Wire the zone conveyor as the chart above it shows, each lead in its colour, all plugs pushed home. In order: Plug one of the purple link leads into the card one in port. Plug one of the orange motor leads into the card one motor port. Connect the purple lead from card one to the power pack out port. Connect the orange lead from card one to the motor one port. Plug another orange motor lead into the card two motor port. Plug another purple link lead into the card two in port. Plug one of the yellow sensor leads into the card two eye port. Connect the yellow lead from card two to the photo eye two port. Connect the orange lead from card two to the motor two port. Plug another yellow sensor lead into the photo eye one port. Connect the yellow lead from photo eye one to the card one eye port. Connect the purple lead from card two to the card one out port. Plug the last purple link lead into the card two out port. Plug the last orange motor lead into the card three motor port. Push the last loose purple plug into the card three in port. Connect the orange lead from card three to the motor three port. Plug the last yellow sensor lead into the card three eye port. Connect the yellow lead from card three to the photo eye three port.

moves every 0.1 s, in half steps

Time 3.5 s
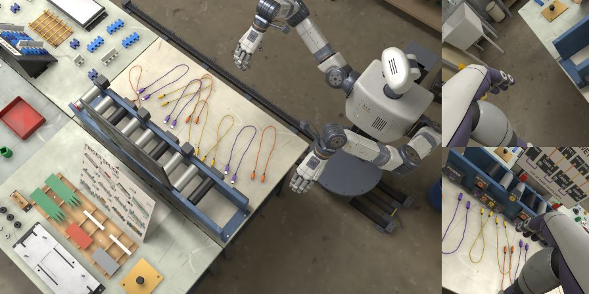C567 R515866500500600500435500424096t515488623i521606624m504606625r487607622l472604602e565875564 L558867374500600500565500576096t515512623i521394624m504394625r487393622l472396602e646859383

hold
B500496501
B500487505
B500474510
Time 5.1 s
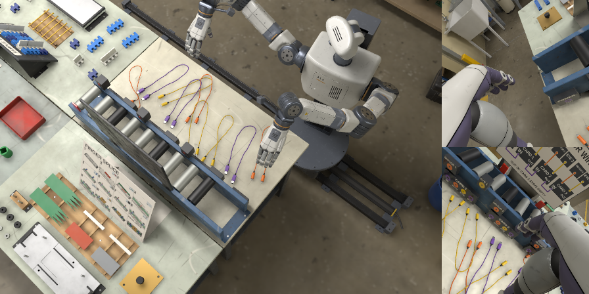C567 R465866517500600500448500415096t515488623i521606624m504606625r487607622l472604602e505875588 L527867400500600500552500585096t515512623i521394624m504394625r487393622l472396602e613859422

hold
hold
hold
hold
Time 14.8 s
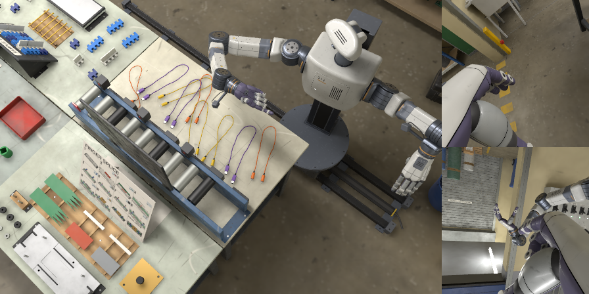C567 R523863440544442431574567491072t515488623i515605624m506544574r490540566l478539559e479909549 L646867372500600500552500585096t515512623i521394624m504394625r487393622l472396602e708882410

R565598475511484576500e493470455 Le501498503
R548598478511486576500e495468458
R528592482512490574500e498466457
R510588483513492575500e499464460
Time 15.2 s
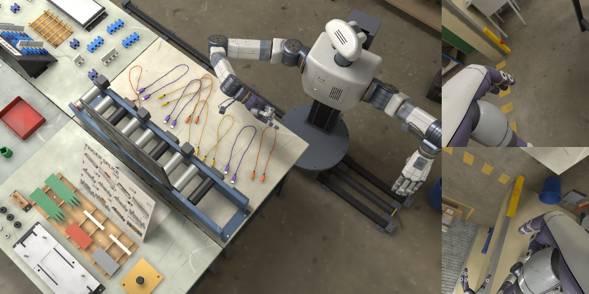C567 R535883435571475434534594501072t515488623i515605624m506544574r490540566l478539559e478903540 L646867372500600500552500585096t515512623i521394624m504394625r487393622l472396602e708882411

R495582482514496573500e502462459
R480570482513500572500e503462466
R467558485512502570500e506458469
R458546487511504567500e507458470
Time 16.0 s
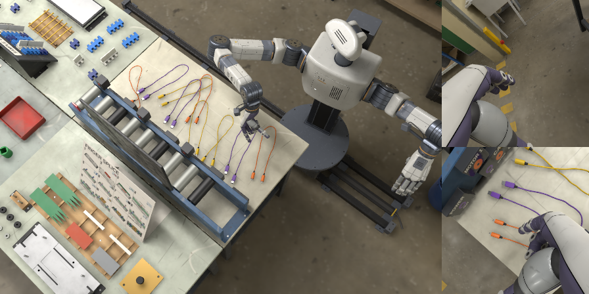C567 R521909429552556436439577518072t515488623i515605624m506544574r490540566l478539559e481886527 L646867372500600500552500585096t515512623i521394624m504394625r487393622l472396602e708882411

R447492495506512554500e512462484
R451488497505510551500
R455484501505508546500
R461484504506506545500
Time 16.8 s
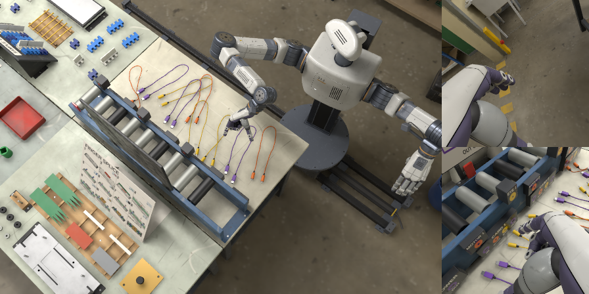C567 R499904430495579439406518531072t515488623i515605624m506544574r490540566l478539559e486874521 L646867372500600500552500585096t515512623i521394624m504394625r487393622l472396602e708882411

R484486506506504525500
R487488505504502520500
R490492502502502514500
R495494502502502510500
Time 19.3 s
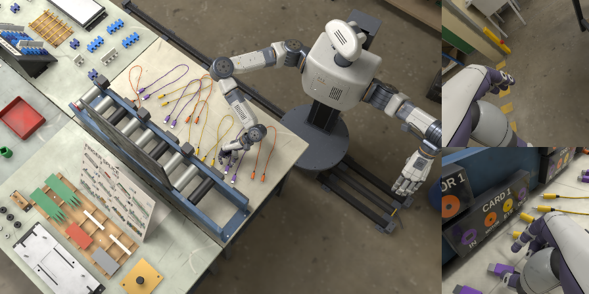C567 R486961420480580443406500533016t515525624i515568625m506544574r490540566l479539559e483897507 L646867372500600500552500585096t515512623i521394624m504394625r487393622l472396602e708882411

hold
hold
hold
R506498496500496500500
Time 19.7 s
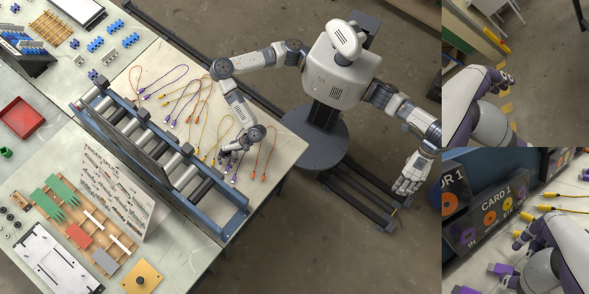C567 R486963420480580443406500533022t515521624i515572625m506544574r490540566l479539559e483898507 L646867372500600500552500585096t515512623i521394624m504394625r487393622l472396602e708882411

R511500494500492500500
R511510494500492500500
R509522495502494501500
R505526498
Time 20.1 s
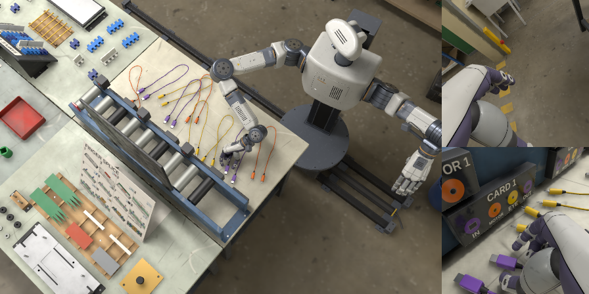C567 R488965419483580442404500528022t515521624i515572625m506544574r490540566l479539559e483899506 L646867372500600500552500585096t515512623i521394624m504394625r487393622l472396602e708882411

R503522499500498500500
R500512500
hold
R500502500
hold
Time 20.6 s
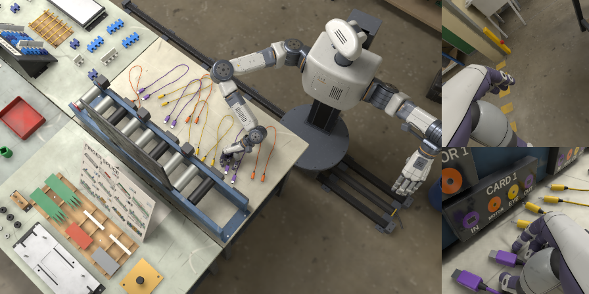C567 R489967419483580442404500527022t516522624i515572625m506544574r490540566l479539559e483900505 L646867372500600500552500585096t515512623i521394624m504394625r487393622l472396602e708882411

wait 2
R500500500t499504500i500495500
hold
Rt500504500i500495500
Rt500504500i500495500
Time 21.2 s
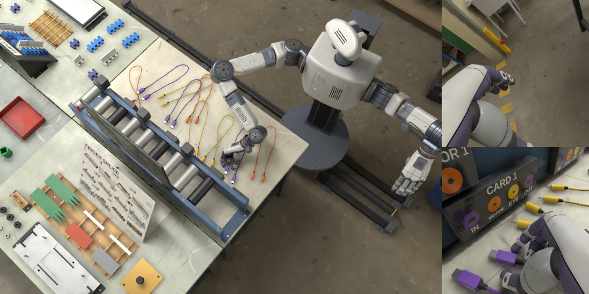C567 R489967419483580442404500527015t515525624i515568625m506544574r490540566l479539559e483900505 L646867372500600500552500585096t515512623i521394624m504394625r487393622l472396602e708882411

R500502500i500495500
Rt499503500i500495500
Rt499503500i500494500
R501504498t499504500i500494500
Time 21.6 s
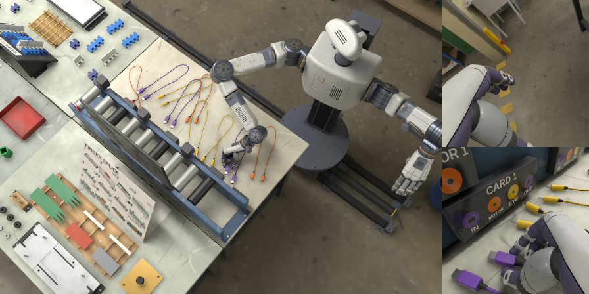C567 R489967419483580442404500527009t516529624i515561626m506544574r490540566l479539559e483900505 L646867372500600500552500585096t515512623i521394624m504394625r487393622l472396602e708882411

Ri501494500
Rt500504500i501494500
R498500499t499501500i500497499
R498496499t500508498i501491497m500500499r500500499l500500499
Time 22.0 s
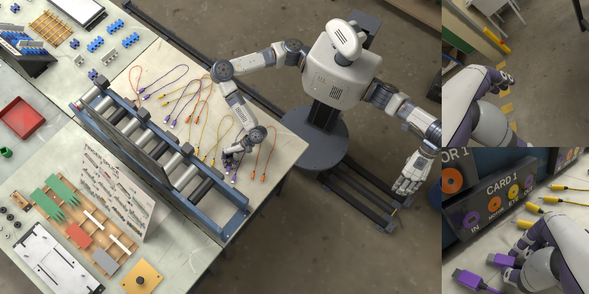C567 R489967419483580442404500527006t515530625i516558626m506544574r490540566l479539559e483900505 L646867372500600500552500585096t515512623i521394624m504394625r487393622l472396602e708882411

R498486499t501515495i503485494m500500497r500500497l500500498
R500474500t501512496i502489496l501500497
R503464499500510500500t501508498i501491497m500500497r500500497
R504462497500522500500m500500497r500500497l501501497
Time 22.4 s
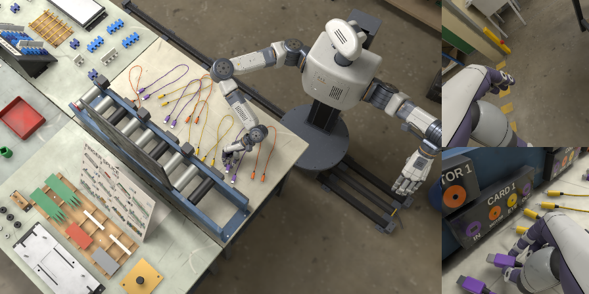C567 R489963419482580443405500530004t515531624i516557626m506544571r490540563l479539557e483898505 L646867372500600500552500585096t515512623i521394624m504394625r487393622l472396602e708882411

R503474493500530500500t501509498m500500497r500500497
R502486490499534502500i501492497m500500497r500500497l500500498
R504490491501536503500m500500497r500500497l500500498
R504490491500536500500m500500497l500500498
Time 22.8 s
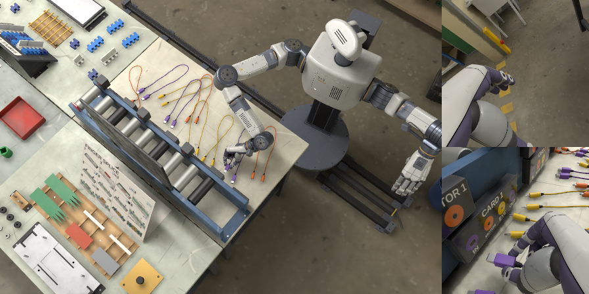C567 R489958417466580450416499555005t515531624i516557626m506544567r491540559l479540553e487898496 L646867372500600500552500585096t515512623i521394624m504394625r487393622l472396602e708882411

R498492486500532500500m500500497r500501498l500501498e526498455
R490492480500528500500t501508498m500500497e526490459
R486494478500518500500e521486470
R485498480m500501498r499501499l500501499e516482481
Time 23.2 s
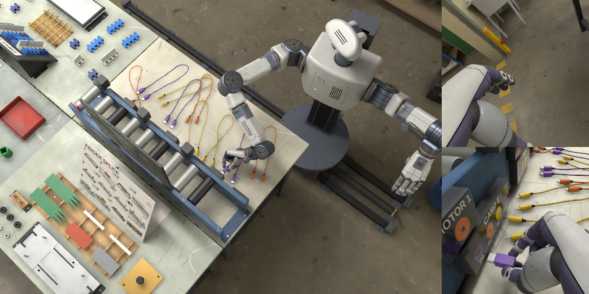C567 R487957413458580456427500568005t515531624i516557625m506544563r491541557l479540552e492896488 L646867372500600500552500585096t515512623i521394624m504394625r487393622l472396602e708882411

R490500489e510488489
R495498496e500500500
Rr500502499l500501500e501500498
hold
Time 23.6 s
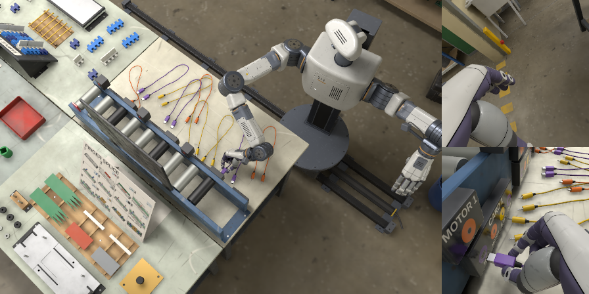C567 R486957412458580456427499568005t515531624i516557625m506545563r490542556l478542551e493895487 L646867372500600500552500585096t515512623i521394624m504394625r487393622l472396602e708882411

hold
R494502499
R487502499498498499500
R488502497
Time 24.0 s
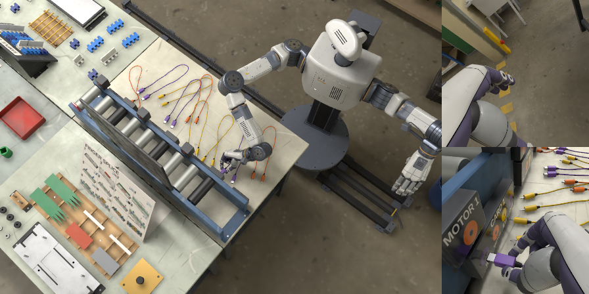C567 R484957412459579455426500567005t515531624i516557625m506545563r490543556l478542551e493895487 L646867372500600500552500585096t515512623i521394624m504394625r487393622l472396602e708882411

R492500494
R493500488500504500500
R492500485500506500500
hold
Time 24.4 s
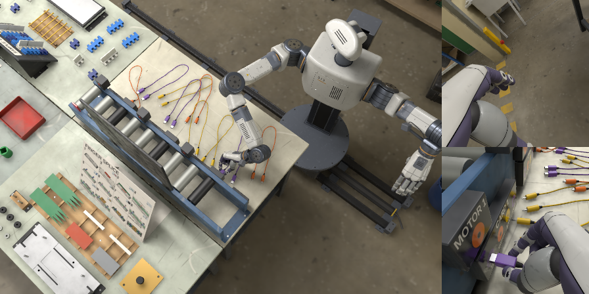C567 R483957410458579456428500569005t515531624i516557625m506545563r490543556l478542551e494895486 L647867372500600500552500585096t515512623i521394624m504394625r487393622l472396602e708882411

Rt503510497i502490496
Rt503509498i501492498
Rt503511497i502490497
Rt503515496i502485495m500500501
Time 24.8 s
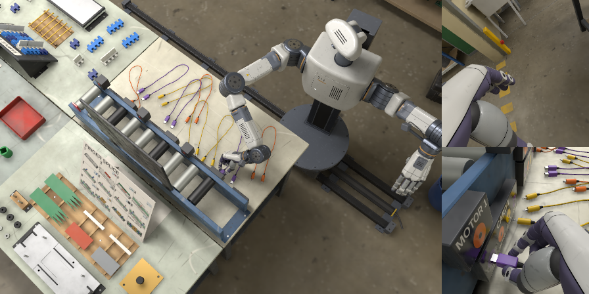C567 R483957410458579456428500569005t515532624i516558626m507545562r490543556l478542551e494895485 L646867372500600500552500585096t515512623i521394624m504394625r487393622l472396602e708882411

R496500498t504523491i504476489r500500501l500499501
R497500496t505532486i506469483
R495500496t506535483i507466480
R496500494i506465480r500500499l500500499
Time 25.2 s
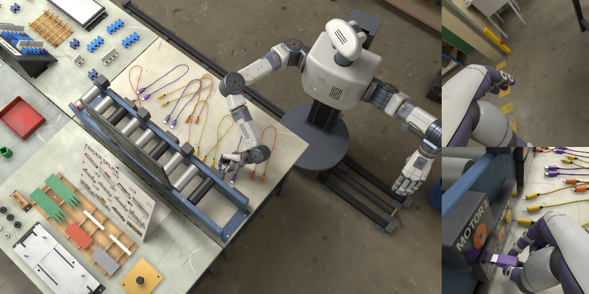C567 R482957410458580456428500569003t514533624i516557625m507545563r490543557l478541552e494895485 L646867372500600500552500585096t515512623i521394624m504394625r487393622l472396602e708882411

R497500492i507466480m500500499
R497500492
R495500491
R497502492
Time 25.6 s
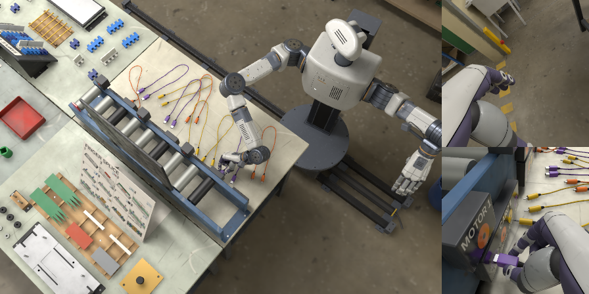C567 R482957409458580456428500570003t515533624i516557625m507545563r490543556l478541551e495895485 L646867372500600500552500585096t515512623i521394624m504394625r487393622l472396602e708882411

R498502490500502500500
R496502489500504500500
R494502489498504499500
R495502487498506499500
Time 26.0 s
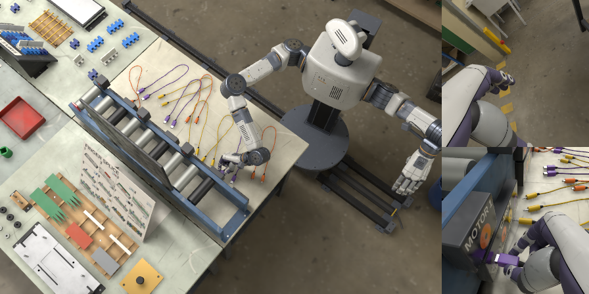C567 R482957409457580458430500572003t514534623i516558626m507545563r490543556l478541551e495896484 L647867372500600500552500585096t515512623i521394624m504394625r487393622l472396602e708882411

R495502487500506500500
R495502487500506500500t509532484
R493504486
R493504486497504501500
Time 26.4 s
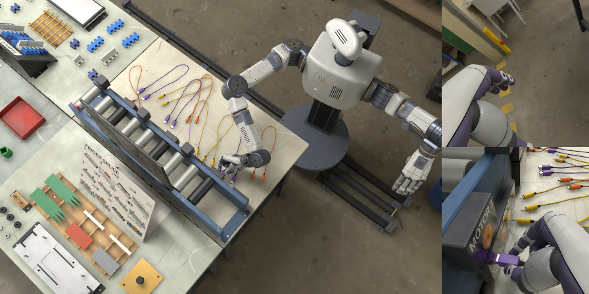C567 R482957408455580460433500575002t514535623i516558626m507545563r490543556l478541551e497896482 L647867372500600500552500585096t515512623i521394624m504394625r487393622l472396602e708882411

R492504485
R492504485
R492504485500500500500
hold
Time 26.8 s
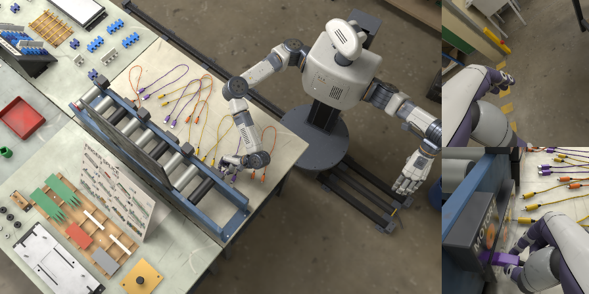C567 R481957407454580461435500576002t514535623i516559626m507545563r490543556l478541551e498897481 L647867372500600500552500585096t515512623i521394624m504394625r487393622l472396602e708882411

hold
hold
R498502495t507524490i506472487
R500500500500500500500t503508498i502490497
R500500500t500499500i500501500
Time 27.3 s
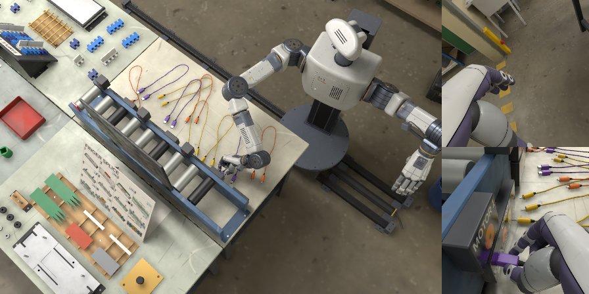C567 R482957408454580461435500576003t514534623i516559626m507545563r490543556l478541551e497897481 L646867372500600500552500585096t515512623i521394624m504394625r487393622l472396602e708882411

R501498498t500497500i500503500
R505490504t500496500i499504500
R511478510500498500500t500487500i499513499m500499505r500500503l501499504
R533468515500490500500t500490501i499512499m500499504r500499504l501499503
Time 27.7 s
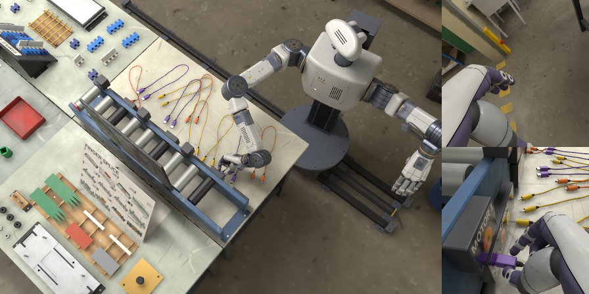C567 R483954408455580460434500575012t514528623i515566626m507545564r490543556l478541552e497895482 L646867372500600500552500585096t515512623i521394624m504394625r487393622l472396602e708882411

R553464518500480500500t501493501i500507500m500499507r500498507l501498506e499450515
R571474518500472500500m500500506r500499504l500500503
R581488516500466500500m500500506r499501503l500500503
R583496512500464500500i500499500r500500502l500500502
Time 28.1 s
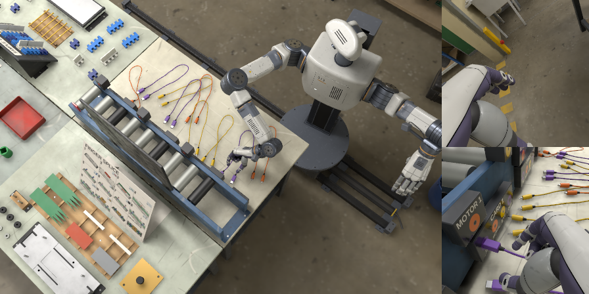C567 R495949411461580453423500564023t515521624i515573626m507544571r490541562l478540557e496887485 L647867372500600500552500585096t515512623i521394624m504394625r487393622l472396602e708882411

R582498510500462500500r500500502
R582502510500462500500m500500501
R576512507501464498500r500499501l501500501
R552542498501470498500r500499501
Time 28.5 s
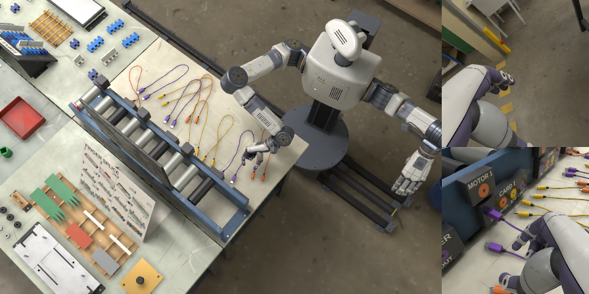C567 R513949413475579444408500540022t515521624i515573626m507544574r490541565l478539558e497885485 L646867372500600500552500585096t515512623i521394624m504394625r487393622l472396602e708882411

R525568490500476500500r500499501
R507562490500486500500
R501540494
R499518497
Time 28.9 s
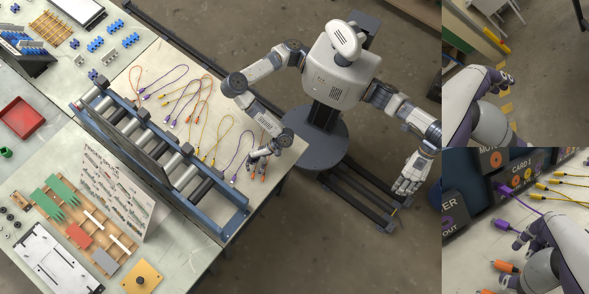C567 R519962411484580442404500526022t515521624i515573626m507544574r490540566l479539559e497891483 L646867372500600500552500585096t515512623i521394624m504394625r487393622l472396602e708882411

hold
hold
hold
R498514495500502500500t500505500i500493500
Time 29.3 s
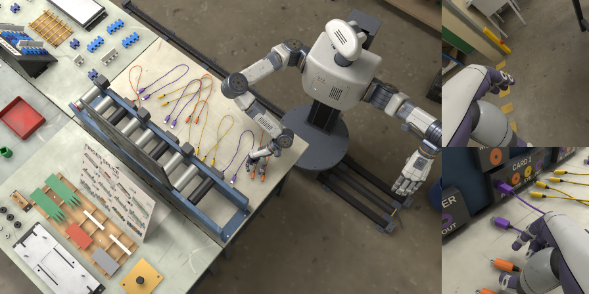C567 R518962411484580442404500527022t515521624i515573626m507544574r490540566l479539559e497892483 L646867372500600500552500585096t515512623i521394624m504394625r487393622l472396602e708882411

R496526489
R497528492501502498500t500505500i500493500
R499522497t500504500i501493500
R500514500t500504500i501493500
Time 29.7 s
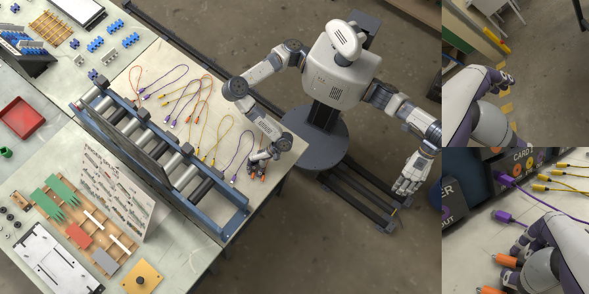C567 R518967410484580442404500528011t516527625i516563626m507544574r490540566l479539559e498895481 L646867372500600500552500585096t515512623i521394624m504394625r487393622l472396602e708882411

R500506500t500504500i501493500
Rt499505500i500492500
Rt499505500i500492500
R500508500t499505500i501492499
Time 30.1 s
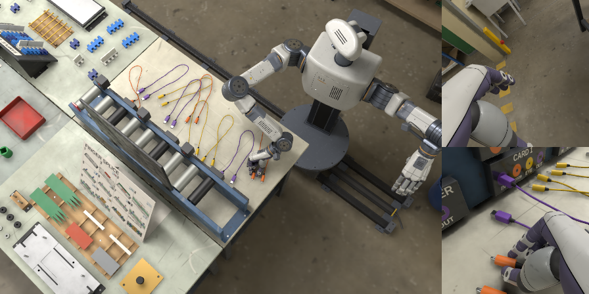C567 R518967410483580442404500528005t516531625i516557627m507544574r490540566l479539559e498895481 L646867372500600500552500585096t515512623i521394624m504394625r487393622l472396602e708882411

Rt500506498i501491497
Rt500513496i503484494m500500498r500500498l500500498
Rt500521492i504477490m500500497r500500497
R501504498t501523491i504477489m500500497r500500497l501500497
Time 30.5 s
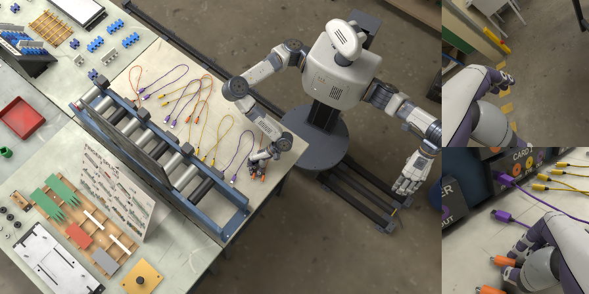C567 R518968410484580442404500528003t516531625i517555626m507544572r490540563l479539557e498895481 L647867372500600500552500585096t515512623i521394624m504394625r487393622l472396602e708882411

R498498499t500522492m500500497r500500497
R498486499i504478490m500500497r500500497l501500498
R497468501t501519494i503481492m500500497r500500497l500500498
R495440506500504500500t502512497i502488496m500500497r500500497l500500498
